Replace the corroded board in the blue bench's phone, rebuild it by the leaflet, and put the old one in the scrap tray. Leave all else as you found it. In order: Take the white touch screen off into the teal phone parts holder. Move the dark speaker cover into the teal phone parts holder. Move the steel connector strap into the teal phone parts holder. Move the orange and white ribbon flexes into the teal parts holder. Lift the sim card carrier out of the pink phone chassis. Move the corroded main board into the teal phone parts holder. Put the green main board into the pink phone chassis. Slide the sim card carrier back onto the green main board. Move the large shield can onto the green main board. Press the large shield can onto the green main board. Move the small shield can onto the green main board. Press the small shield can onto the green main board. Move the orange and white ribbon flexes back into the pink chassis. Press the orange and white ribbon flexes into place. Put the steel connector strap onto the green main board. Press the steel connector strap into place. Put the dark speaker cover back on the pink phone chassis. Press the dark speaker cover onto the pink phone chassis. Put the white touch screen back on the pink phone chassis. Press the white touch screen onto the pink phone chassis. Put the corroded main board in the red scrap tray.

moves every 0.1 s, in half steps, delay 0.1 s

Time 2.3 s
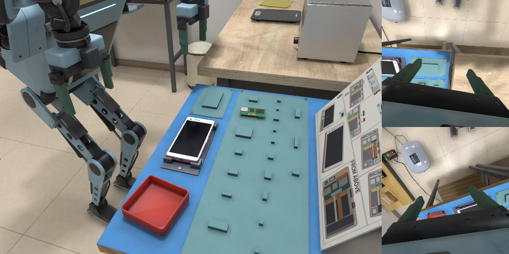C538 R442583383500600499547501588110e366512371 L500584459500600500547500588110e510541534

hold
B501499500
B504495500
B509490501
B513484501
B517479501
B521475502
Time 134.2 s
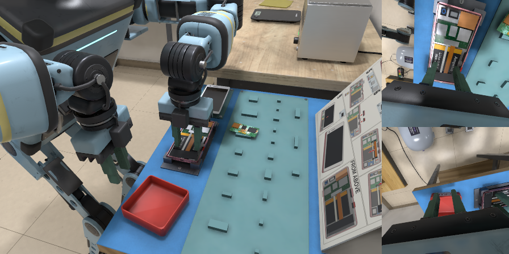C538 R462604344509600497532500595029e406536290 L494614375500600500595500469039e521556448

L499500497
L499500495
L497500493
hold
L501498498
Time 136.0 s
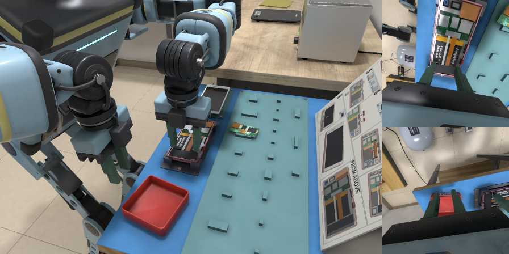C538 R462604344509600497532500595029e406536290 L493611372500600500595500469046e520555444

L505488496487468499500e510492522
L506494494479454499464e513494529
L510498494473444498500e514498534
L510498494472438497500
L512500496472432497500
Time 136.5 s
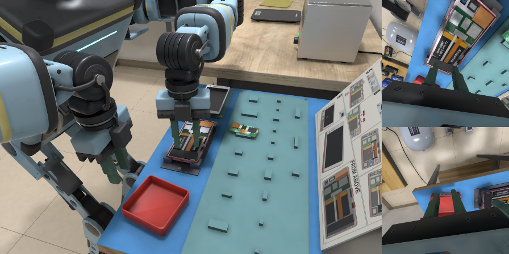C538 R462604344509600497532499595029e406536290 L494609371503599485600497502026e522554450

L512504496469430498500
L515502495469430498500
L516500496469428498500
L515500498467428497500e499512497
L514502499467428497500e498514492
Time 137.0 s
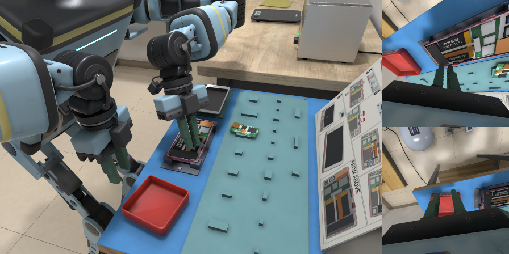C538 R462604344509600497532499595029e406536290 L498609369523591465578504562009e524557455

L514502499470434499500e495518485
L512500500475442499500
L509500501480458498500
L506500501487474499500
hold
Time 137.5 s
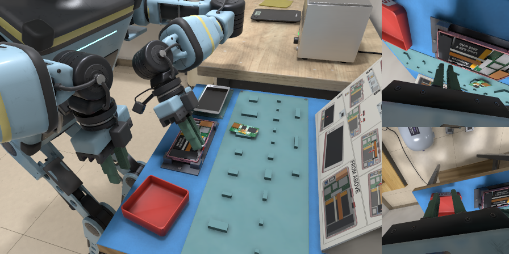C538 R462604344509600497532499595029e406536290 L502609369545581462534523591009e523561452

hold
hold
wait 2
L499510497
L497518493501500498500
L498518496
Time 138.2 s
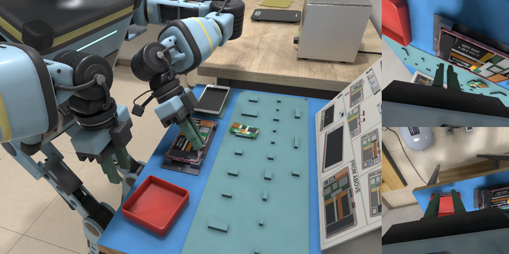C538 R462604344509600497532500595029e406536290 L502610369547580462530526592009e523562451

L499514497
hold
L498504499
L499504495
L496502491
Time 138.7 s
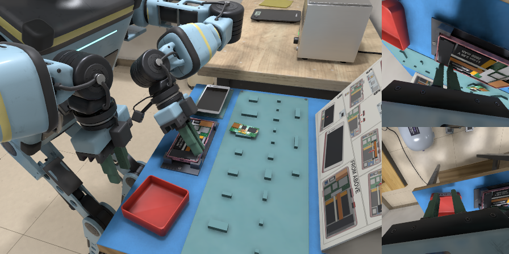C538 R462604344509600497532500595029e406536290 L502612369548579463530525592010e522564450

L494498487
L495494485
L494494483
L492494481
L496500488e497494493
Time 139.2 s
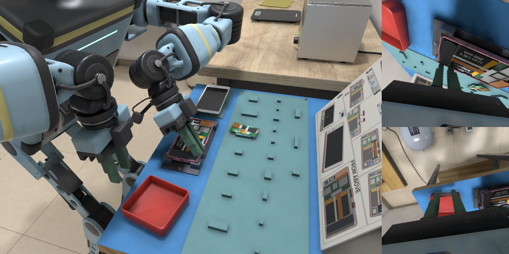C538 R462604344509600497532500595029e406536290 L501612367548580464530524592010e521564448

hold
hold
hold
L493498491
hold
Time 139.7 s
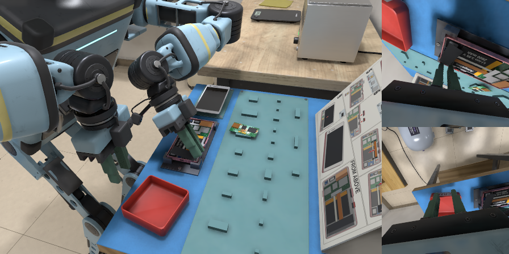C538 R462604344509600497532500595029e406536290 L501612366548580464530524593011e521563447

hold
L496500495
L497500501
L499498506
L502498513
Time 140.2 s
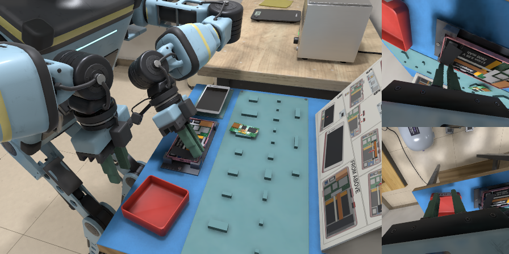C538 R462604344509600497532500595029e406536290 L501612367548580463530524592010e521563448

L503492514
L503486511502504501500
L499486506506516501500
L497492505513528501500
L493498503518540501500e508478519
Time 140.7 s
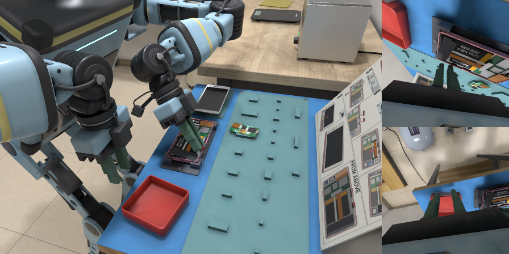C538 R462604344509600497532499595029e406536290 L501610369545581462535523591009e523562452

L491500504522548502531
L490500506527556502500
L489502507528560503500
L488504509528564503500
L488504509530568504500e501484503
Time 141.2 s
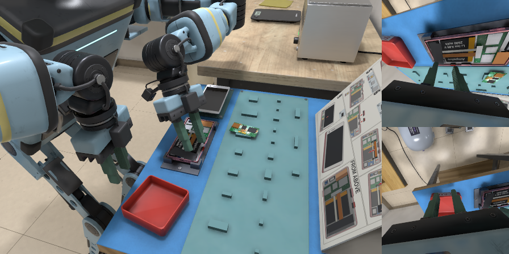C538 R462604344509600497532499595029e406536290 L499609371527589464572506569040e525557456

L488504509530568504500e496482491
L488504509531568502500
L488504512531568502500
L490502513530568501500
L491502511527562502500
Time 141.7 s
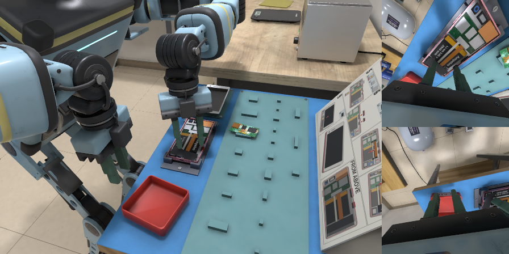C538 R462604344509600497532500595029e406536290 L495611374505599484600496506040e523553453

L494500510524552503500
L496500507518536501500
L498500503509522501500
L499502502504512500500
hold
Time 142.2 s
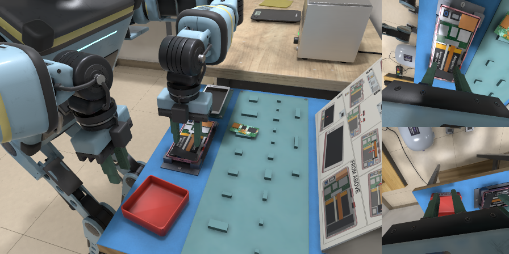C538 R462604344509600497532500595029e406536290 L494611376500600499595500470040e522553448

L500500500
hold
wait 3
L500506500e501496503
L499512502
L499514502
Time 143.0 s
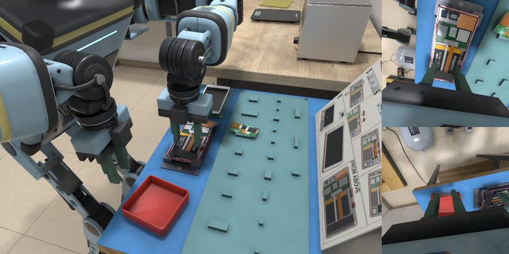C538 R462604344509600497532499595029e406536290 L494612376500600500595500469040e521553448

L499514502
L502508501498500499500
hold
L499500497
L497500493
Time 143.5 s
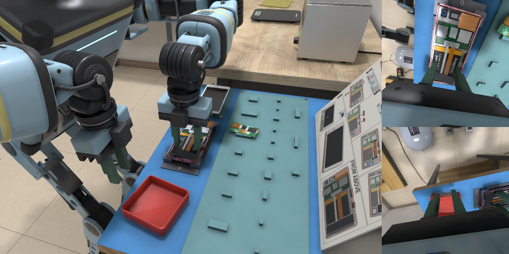C538 R462604344509600497532499595029e406536290 L494614376500600499595499469040e522554448

L496500491
L496500491
L497500493
hold
L501500498
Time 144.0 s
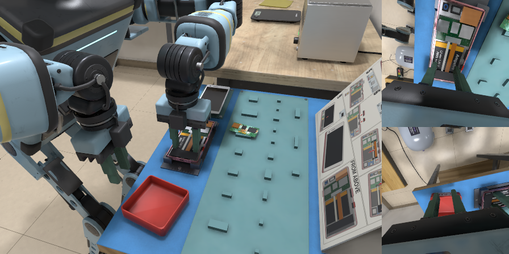C538 R462604344509600497532500595029e406536290 L493614374500600499595499469040e521554446

hold
hold
L500498500
L500494500
L500488500
L500488493
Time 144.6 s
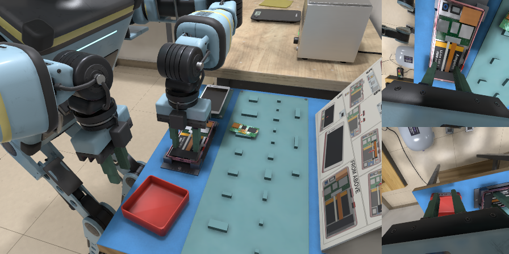C538 R462604344509600497532500595029e406536290 L493613374500600499595499469040e521554446

L498492487
L499496490
hold
hold
hold
hold
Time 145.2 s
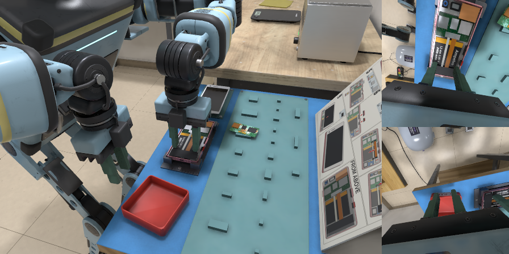C538 R462604344509600497532499595029e406536290 L493611372500600499595499469040e520553445

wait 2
L496502491
L494504483
L494504483502498501500
L497506486
hold
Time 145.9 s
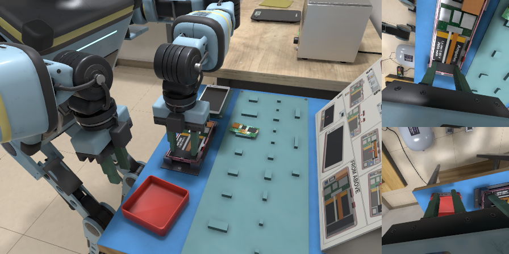C538 R462604344509600497532500595029e406536290 L492612369500600500595500470040e518554442

hold
L500504500
L500508500
L500508500500502500500
L500506500500504500500
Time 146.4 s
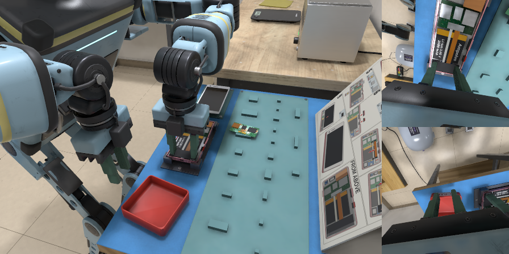C538 R462604344509600497532500595029e406536290 L492613369500600500595500470040e518555441

L500510500
L500516500
L500522500
L500526500
hold
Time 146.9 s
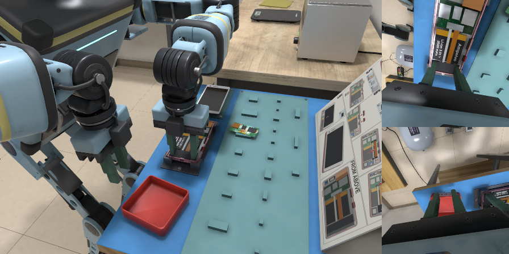C538 R462604344509600497532500595029e406536290 L492614369500600500595500468040e518555441

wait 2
L500510500
L502496501e501490503
L504484512
L510474529499500502540
L518482560499500502540
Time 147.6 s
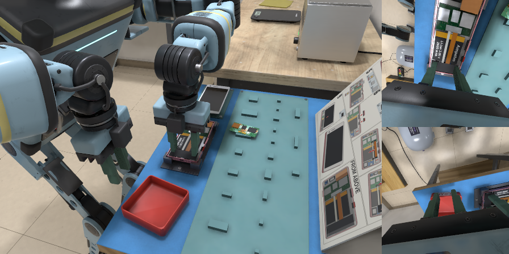C538 R462604344509600497532499595029e406536290 L493612370500600500595500468041e519553442

L528494586500500500540
L534502604500500500528e536498603
L537504613e530494613
L538504616e521496617
L538504616502498501500
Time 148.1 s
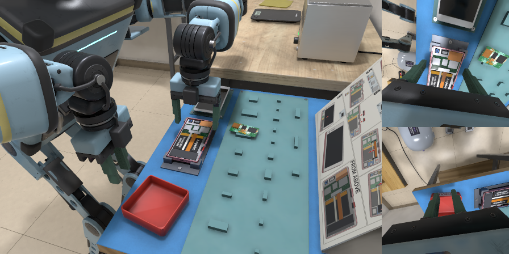C538 R462604344509600497532499595029e405536290 L501610396500600499595500468090e527552466

L538508616
L536508615
L534504607
L531502593e479500602
L523502567e480494572
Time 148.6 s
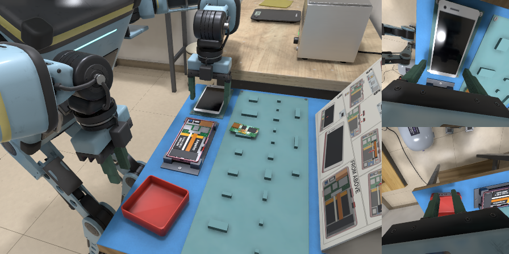C538 R462604344509600497532499595029e406536290 L511612426499600499595500469090e527554499

L513502540501498498500e486498543
L506500517
hold
L500500500
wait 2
L502510501
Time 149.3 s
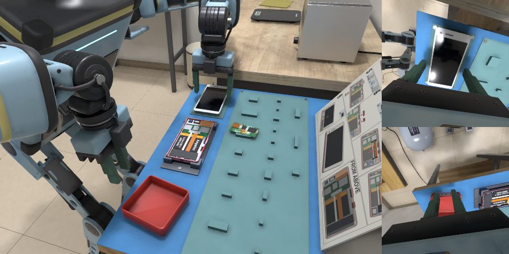C538 R462604344509600497532499595029e406536290 L513612434500600500595500470090e523553511

L502520501
L500522500
L500516500500502500500
L500510500
hold
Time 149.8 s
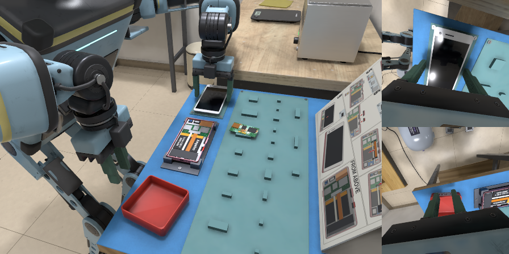C538 R462604344509600497532500595029e406536290 L513616434500600500595500469090e524555510

L500500500
L500500500500500500480
hold
L500500500
hold
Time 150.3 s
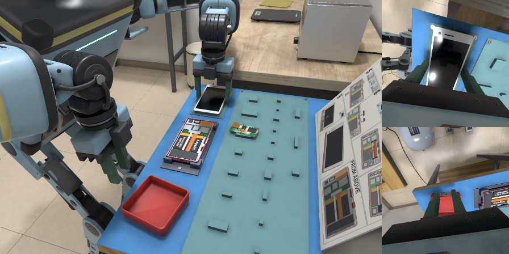C538 R462604344509600497532500595029e406536290 L513617434500600500595500469077e524556510

hold
L500500500500500500492
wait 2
L500486500
L499472497
L497466486
L490468471
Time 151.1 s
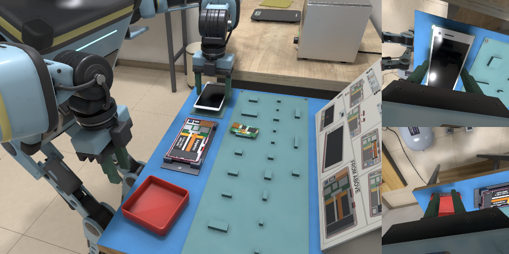C538 R462604344509600497532500595029e406536290 L513613434500600500595500469077e524555510

L481480442
L474492415e522488401
L466500396e519488386
L463500390
L463500387499500502500
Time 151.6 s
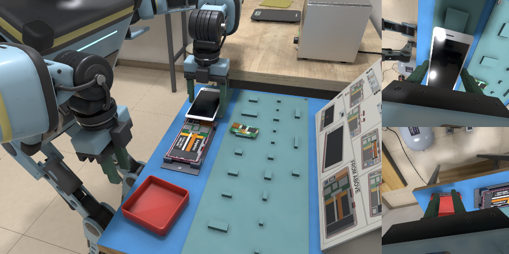C538 R462604344509600497532500595029e406536290 L506609413500600500595500469077e528551490

L463500387
L465500398e485498396
L471500415497502501500e481494414
L483504443e487502448
L492508470
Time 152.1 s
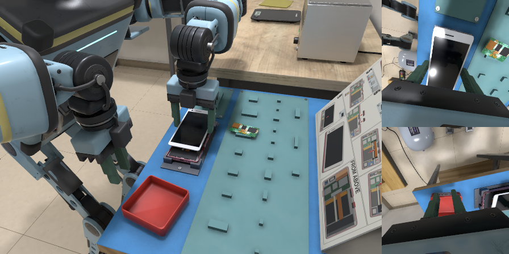C538 R462604344509600497532500595029e406536290 L498609386499600500595501468077e526551460

L497508489
hold
L500500500
hold
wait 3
L500506500501498498500
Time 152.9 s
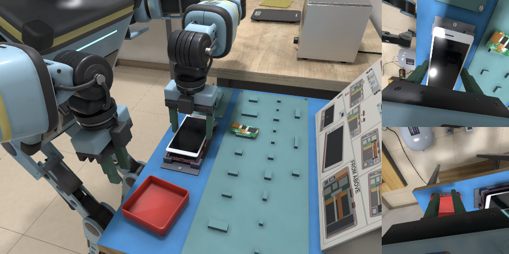C538 R462604344509600497532499595029e406536290 L497611384499600499595501468077e525552457

L500510500
L500512500
L500510500498500499500
L500506500
L500502500500500500510
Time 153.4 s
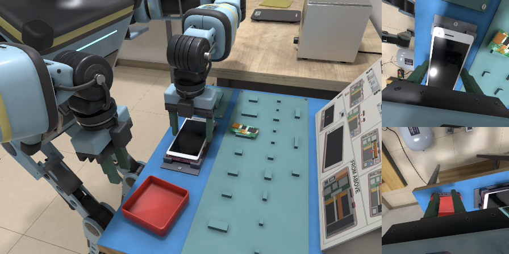C538 R462604344509600497532499595029e406536290 L497613384500600499595500469077e525553456

L500500500500500500509
hold
hold
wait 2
L500494500
L500490500
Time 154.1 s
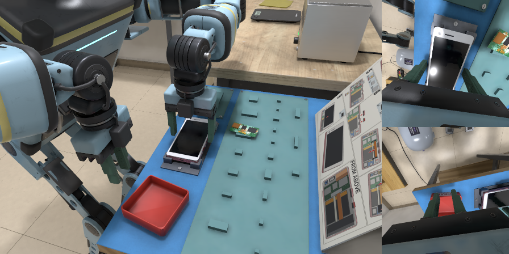C538 R462604344509600497532499595029e406536290 L497613384500600499595500469086e525553456

L500492500
L500498500500500500469
hold
L500500500501498498500
L500506500
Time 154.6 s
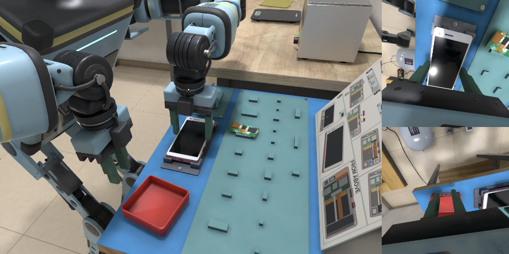C538 R462604344509600497532500595029e406536290 L497612384500600499595499469057e525553456

L500512500
L500516500
L500520500
L500526500
L500530500
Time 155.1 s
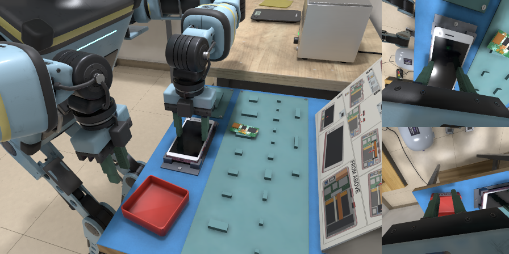C538 R462604344509600497532500595029e406536290 L497613384501600499595499470055e525553456

L502530501
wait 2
L502516501
L502502501
L501478503
L500452507500500500500e502468513
L500452531
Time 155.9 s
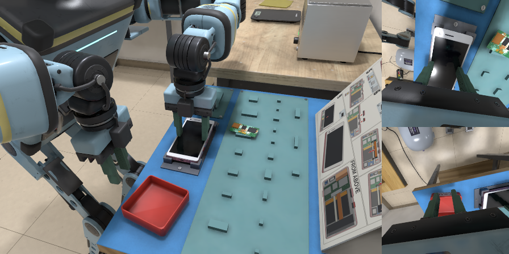C538 R462604344509600497532499595029e406536290 L497612384500600500595500470055e525553456

R502500501 L503470558
R509500508 L505480585
R520500517499502502521 L507480602
R539500532501504503500 L508480612e510484608
R557500548501504503500 L509480615
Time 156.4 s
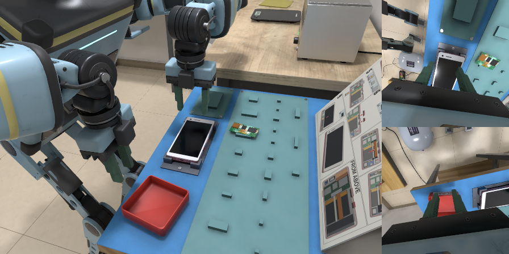C538 R464604346509600497533500594039e409535291 L498603401500600499595499470055e528548473

R575500558501504503500e600480548 L506480615
R582500565502504504500e602484556 L506480615
R585498569502506504500e597492560 L507480614
R585498569501506503500e593498567 L508480612
R586502570502506501500e586506570 L507482605
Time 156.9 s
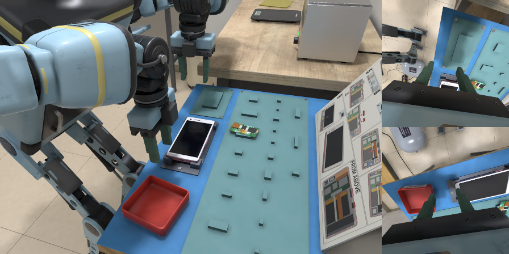C538 R486604364505600498538500593050e440532308 L500597435500600499595499470055e522546513

R586504570502506501500e580508576 L504484591
R586508567501506503500e573514576 L503488565
R586510567501504503500e567518579 L503494539
R587514568502504501500e563522586 L501498517
R586516567502506501500
